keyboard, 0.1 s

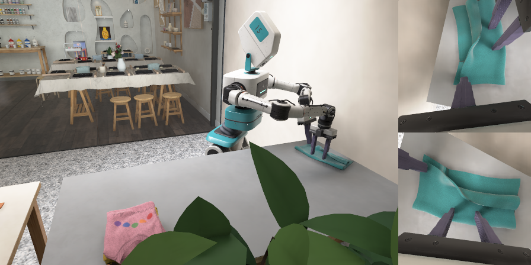R 668 673 1303, 0 100 0, 59 0 -81, 59. L 682 669 1466, 18 95 -24, -80 0 -60, 0. Base. Camera 1478, 0 38 92, 100 0 0

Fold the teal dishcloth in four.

R> r4 L> r3 z15
